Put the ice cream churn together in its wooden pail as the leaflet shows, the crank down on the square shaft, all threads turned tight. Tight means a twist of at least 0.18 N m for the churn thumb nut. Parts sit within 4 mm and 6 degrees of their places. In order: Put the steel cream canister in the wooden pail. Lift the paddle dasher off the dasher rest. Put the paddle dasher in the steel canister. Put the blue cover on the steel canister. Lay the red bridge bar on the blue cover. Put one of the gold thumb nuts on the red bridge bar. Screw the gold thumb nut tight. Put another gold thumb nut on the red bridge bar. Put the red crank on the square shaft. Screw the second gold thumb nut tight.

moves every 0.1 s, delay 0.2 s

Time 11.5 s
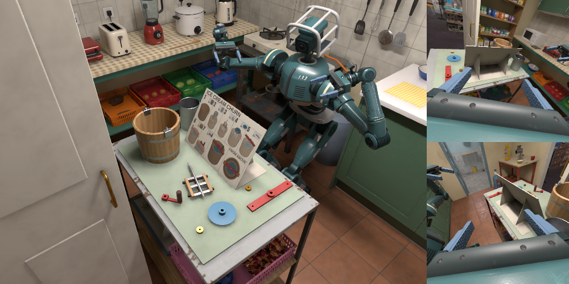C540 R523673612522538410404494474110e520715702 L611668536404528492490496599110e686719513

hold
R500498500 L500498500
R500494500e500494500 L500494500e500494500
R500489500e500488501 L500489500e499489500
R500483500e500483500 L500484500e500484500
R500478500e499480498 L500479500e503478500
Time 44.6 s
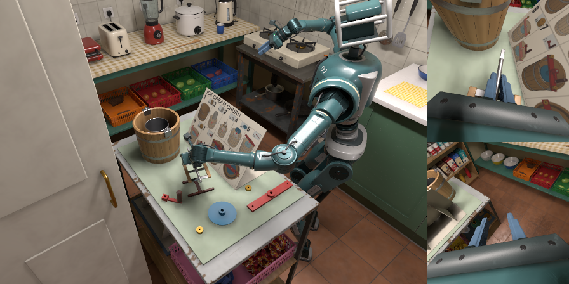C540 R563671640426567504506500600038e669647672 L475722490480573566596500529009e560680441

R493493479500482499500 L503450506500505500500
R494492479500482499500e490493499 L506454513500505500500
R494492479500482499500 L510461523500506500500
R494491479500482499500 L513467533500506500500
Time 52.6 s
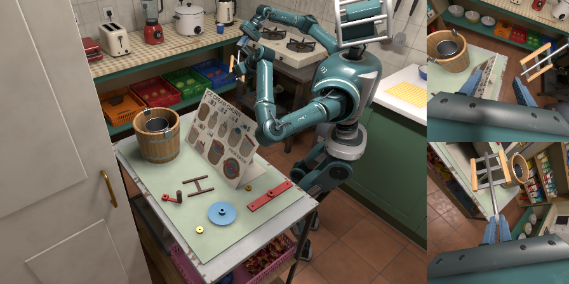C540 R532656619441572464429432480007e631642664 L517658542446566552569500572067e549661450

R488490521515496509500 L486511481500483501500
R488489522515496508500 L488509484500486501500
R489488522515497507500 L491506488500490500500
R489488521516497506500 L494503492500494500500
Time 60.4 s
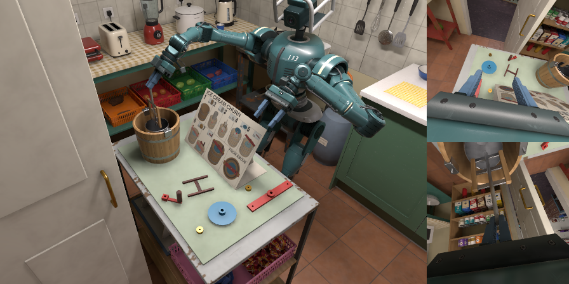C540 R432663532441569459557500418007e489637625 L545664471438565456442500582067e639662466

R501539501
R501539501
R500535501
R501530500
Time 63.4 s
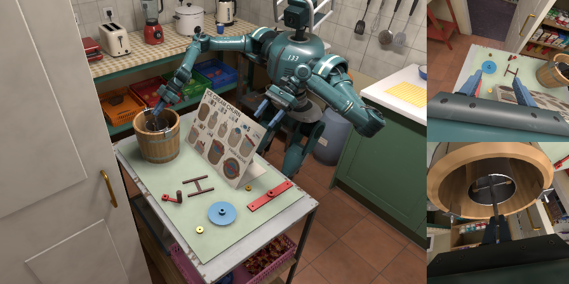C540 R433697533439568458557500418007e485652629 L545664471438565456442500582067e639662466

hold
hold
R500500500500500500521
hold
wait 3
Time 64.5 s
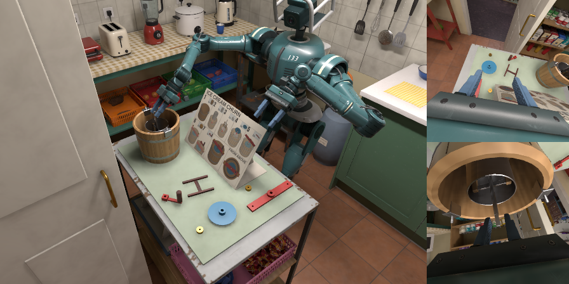C540 R433697533439568458557500418028e485652629 L545664471438565456442500582067e639662466

hold
R500496500 L498505498
R500491500 L495511494
R500481501500500499500 L491520490501500499500
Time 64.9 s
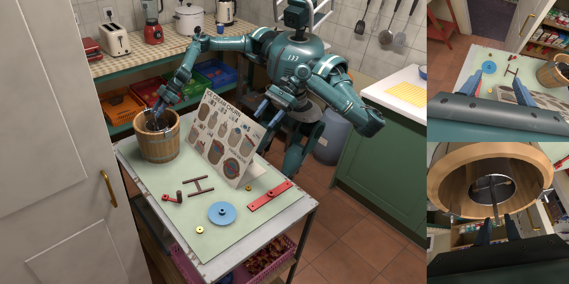C540 R433697533439568458557500418028e485652629 L545664471438565456442500582067e639662466

R500474501499501499505 L486528486
R501473502497503498500 L482535483501501499500
R503477504495506496510 L481539480
R505484507492508495500 L480541479501500499500
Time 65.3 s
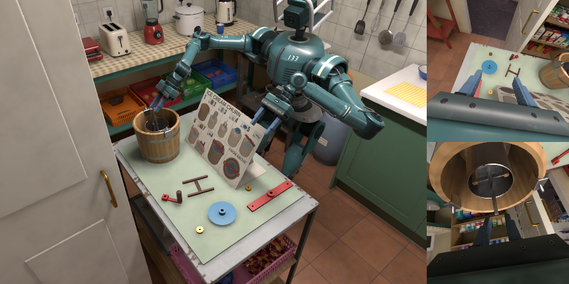C540 R433690534439568458556499417033e486649629 L541672466439566456442500582067e638665466

R506493508490510494511 L480541480501500499500
R506497509489512493500 L480542480
R506499509489512492509 L480542479501501499500
R506499510489512492500 L480542479e488512502
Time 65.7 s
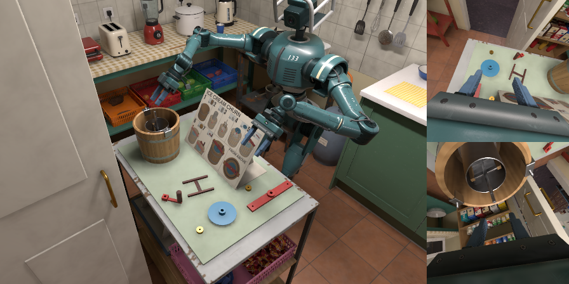C540 R435682536439567458546486412052e486647633 L532690457440568458443500582067e636672467

R506499510489512492504 L479541479501500499500
R506499510489512492500 L479541479501500499500
R507499509489512493500 L480542479
R507499509489512493500 L480542479501500500500
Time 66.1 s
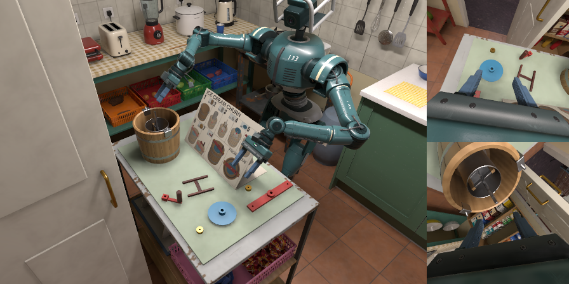C540 R438682541439567458526466409065e485649638 L523709448441570459444500583067e630678468

R507499509489512492500 L480540480501500499500
R506499510489512492500 L483533484
R506499510489512492500 L487526488
R507498509489512492500 L492517491501500500500
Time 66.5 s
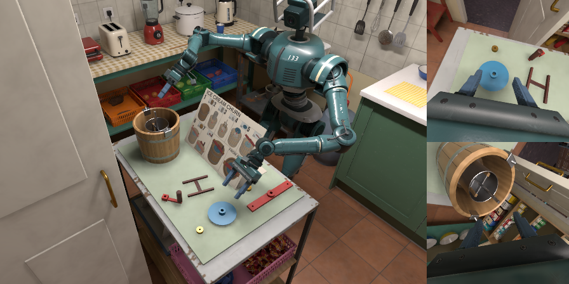C540 R441681545439567458504449414065e486650643 L515727439442571461444500583067e620685471

R507499509489512492500 L495510495
R506499510489512493500 L497504497500500500500
R506499510489512493500 L498502498
R507498509489512492500 L499500499
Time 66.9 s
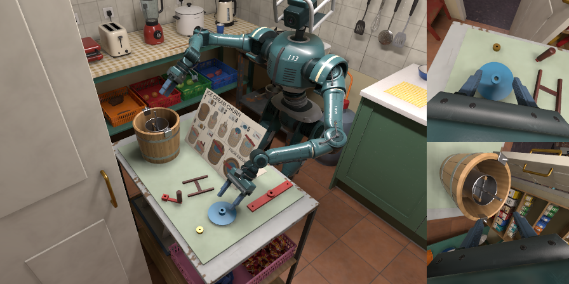C540 R444681549439567457482436425065e486652647 L511735435442572462444500583067e615688473

R507499509488512492500
R507499510488512492500
R506499510489512492500
R506499509489512492500
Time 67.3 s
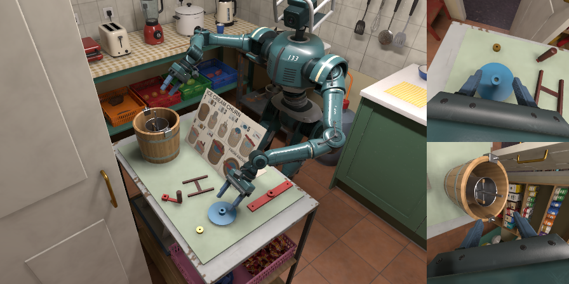C540 R447680554439566457459427445065e487655652 L510736434442572461444500583067e614688473

R506499509489512493500e502501509
R507499510489511493500e503498511
R507498510489511492500e503500511
R507498509489512492500e502504508 Le500498499
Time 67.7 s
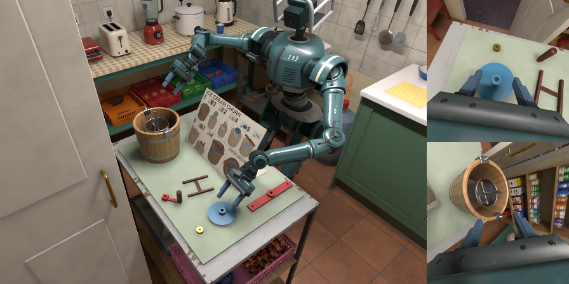C540 R450680558438566457443425467065e488655657 L510736434442572461444500583067e614688473

R506498509489512492500
R506499509489512492500
R507500510489512492500
R507499510488512492500
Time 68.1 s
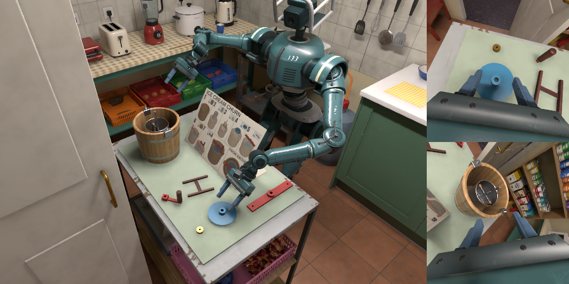C540 R453679562439566457431428488065e489656660 L510735434442572461444500583067e614688473

R506498509488511493500
R506499509489511493500
R507499509489512492500
R506499510489512492500
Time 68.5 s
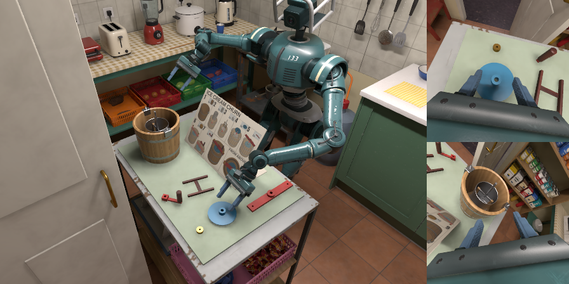C540 R456678566438565456423438517065e490658665 L510736434442572461444500583067e614688473

R507499510489512492500
R507499510489512492500
R506499509489511492500
R506498509488511492500
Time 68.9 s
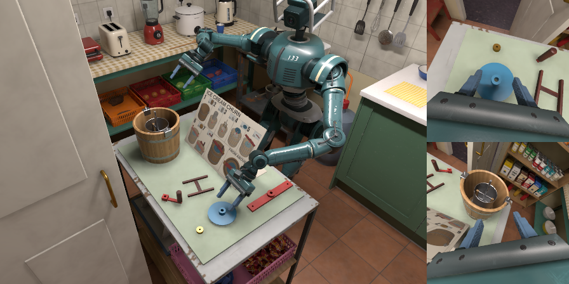C540 R459678570438565456422451538065e492659668 L510736434442572461444500583067e614688473

R507499510488512492500
R507499509489512492500
R506499509489512492500
R507499509489511492500
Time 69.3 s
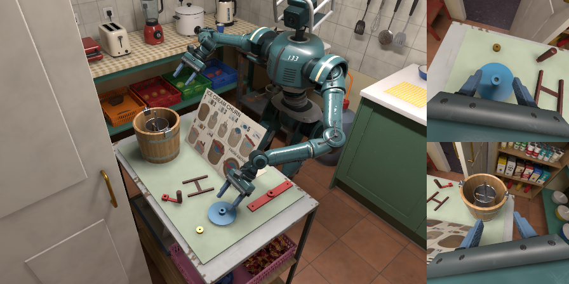C540 R462677575438565456427472562065e494660673 L510736434442572461444500583067e614688473

R506499510489511492500
R505499508490509493500
R504499506493507495500e504496507
R503500504495505497500
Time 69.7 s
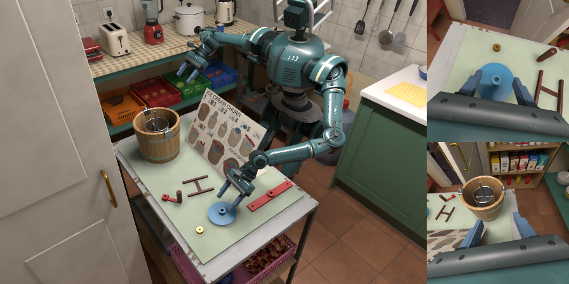C540 R465677579438565456436492577065e496660677 L510736434442572461444500583067e614688473

R502499502497504498500
R501500501
R501500500499500499500
hold
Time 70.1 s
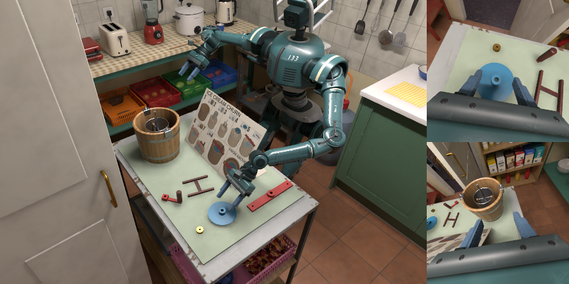C540 R466676581438565456442500582065e497659678 L510736434442572461444500583067e614688473

R500500501500500500500
hold
hold
L499505500500500500496
